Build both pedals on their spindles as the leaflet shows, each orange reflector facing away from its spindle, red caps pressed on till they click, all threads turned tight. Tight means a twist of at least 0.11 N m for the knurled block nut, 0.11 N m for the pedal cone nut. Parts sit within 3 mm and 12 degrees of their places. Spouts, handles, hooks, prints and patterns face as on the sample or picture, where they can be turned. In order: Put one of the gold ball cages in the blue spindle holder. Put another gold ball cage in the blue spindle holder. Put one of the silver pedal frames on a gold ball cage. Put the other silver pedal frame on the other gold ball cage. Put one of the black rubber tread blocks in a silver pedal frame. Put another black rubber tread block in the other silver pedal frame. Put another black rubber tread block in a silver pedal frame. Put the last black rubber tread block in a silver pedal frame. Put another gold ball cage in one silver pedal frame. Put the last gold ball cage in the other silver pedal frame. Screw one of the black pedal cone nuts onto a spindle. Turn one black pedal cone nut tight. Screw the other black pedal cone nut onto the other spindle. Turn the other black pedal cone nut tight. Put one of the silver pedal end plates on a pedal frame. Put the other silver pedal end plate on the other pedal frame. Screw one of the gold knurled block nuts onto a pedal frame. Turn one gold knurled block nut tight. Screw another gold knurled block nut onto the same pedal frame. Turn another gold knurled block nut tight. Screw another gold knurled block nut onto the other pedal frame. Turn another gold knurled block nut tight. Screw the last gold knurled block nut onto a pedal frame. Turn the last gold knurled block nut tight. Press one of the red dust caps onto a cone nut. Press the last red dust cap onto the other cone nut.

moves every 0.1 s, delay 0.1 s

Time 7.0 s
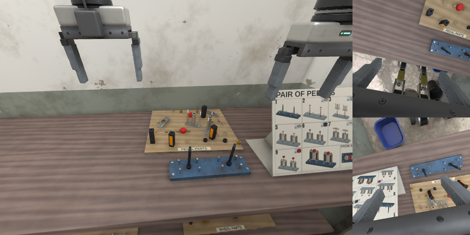C533 R562535323500600500400500491110e602485263 L463529333500600500600500509110e417487279 E495533

hold
B500500503
B500500509
B500500518
B500500528
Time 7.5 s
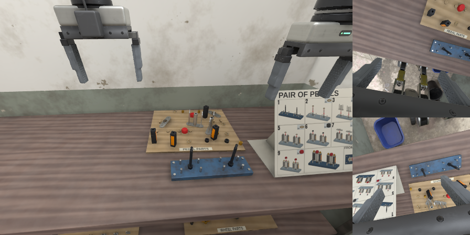C533 R561535324500600500401500490110e601485265 L461529333500600500599500510110e416487278 E495533

R499500500 L499500500 B500500537
B500500544
L499500500 B500500551
R499500501 B500500559
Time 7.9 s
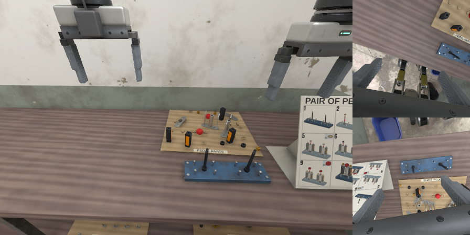C534 R560533319500600500401500489110e601483258 L460527327500600500599500511110e416485273 E495533

B500500565
L499500500 B500500569
B500500573
B500500577
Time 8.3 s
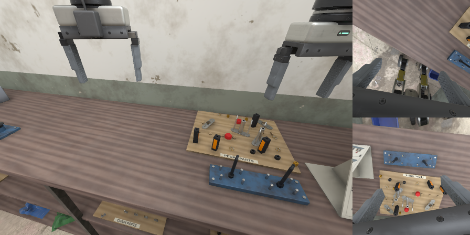C534 R560533321500600500401500488110e603484260 L460528328500600500599500512110e418485274 E495533

B500500579
B500500579
L500500499 B500500579
B500500578
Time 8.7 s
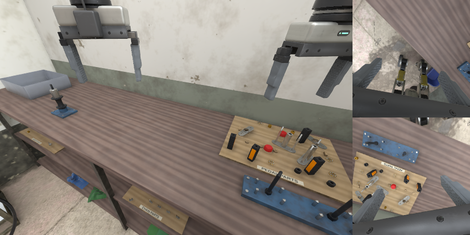C533 R557532325500600500401500485110e600482267 L457527328500600500599500515110e414484271 E495533

B500500575
B500500572
B500500568
B501500562
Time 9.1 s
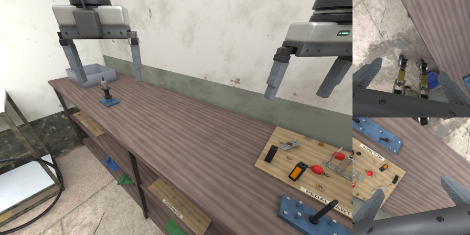C533 R558530318500600500401500488110e600480256 L458525324500600500599500512110e415482271 E495533

B501500556
B500500549
B499500541
R501500499 L501500500 B500500533
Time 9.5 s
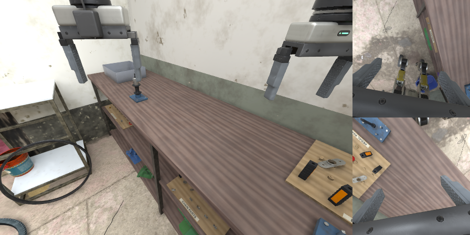C534 R562533319500600500401500488110e604484260 L463528325500600500599500512110e419485269 E495533

B500500525
R501500500 L501500501 B500500516
B500500507
B501500507
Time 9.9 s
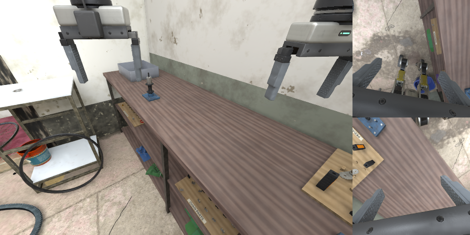C534 R561535320500600500401500490110e602485260 L462529328500600500600500510110e416487274 E495533

L501500500 B503500517
B506500532
B508500546
R499500501 L498500501 B509500557
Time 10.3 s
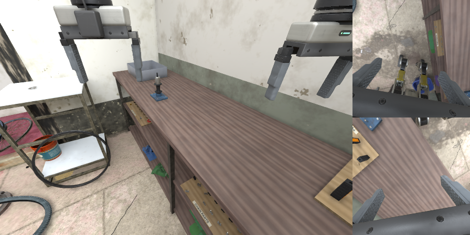C534 R560535321500600500401500488110e602485260 L460529328500600500599500511110e417487274 E495533

L498500500 B511501564
R499500500 B512501569
B512501572
B511501572
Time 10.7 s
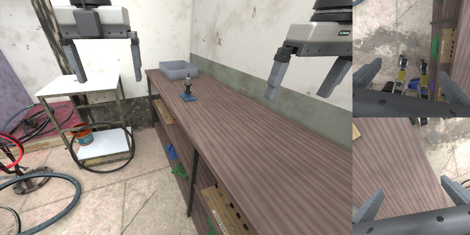C533 R557531325500600500401500485110e600481267 L457525329500600500599500515110e414483271 E495533

B511501568
B510500562
B509500553
B507500542
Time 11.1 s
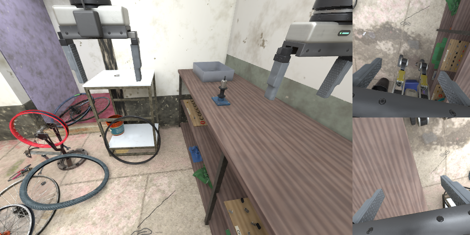C534 R562532326500600500401500490110e603482264 L462526334500600500599500510110e418484280 E495533

B505500529
R501500499 L501500500 B503500515
R502500499 L502500500
hold
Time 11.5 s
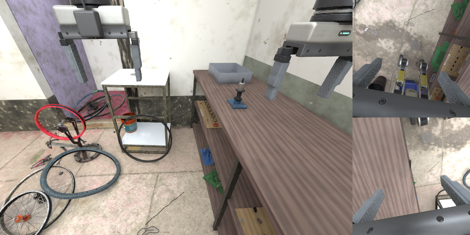C534 R566530314500600500400500491110e606480254 L467524324500600500600500509110e421482269 E495533

hold
hold
hold
E493500
E473499
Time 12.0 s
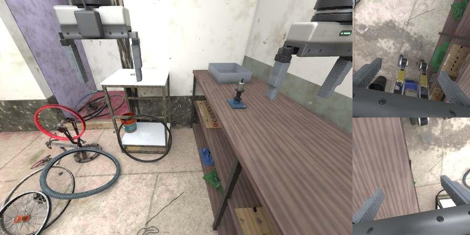C534 R567530314500600500400500491110e606480254 L467524324500600500600500509110e421482269 E495533

E443498
E410498
E382497
E363496
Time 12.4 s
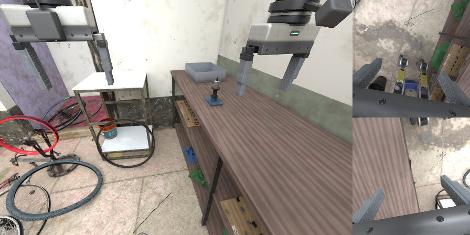C534 R550537325500600500403500476110e598487272 L450531320500600500597500524110e413489260 E480533

E354496
E357496
E371497
E396497
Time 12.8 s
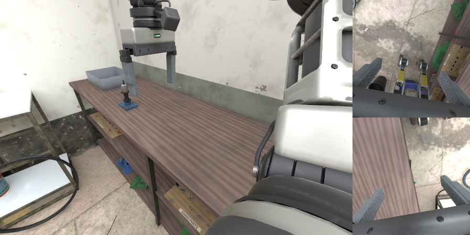C532 R487533339500600500432500426110e556483321 L407527279500600500568500574110e409485208 E444532

E429498
hold
hold
hold
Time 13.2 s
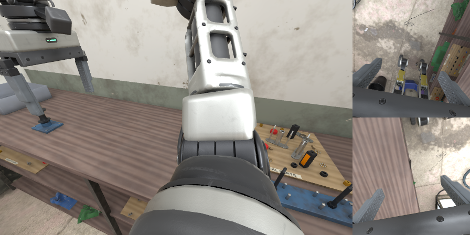C531 R441532315500600500470500405110e512483329 L394527227500600500530500595110e427484164 E426532

hold
hold
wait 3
R501499499499501500500
R502497498498502501500
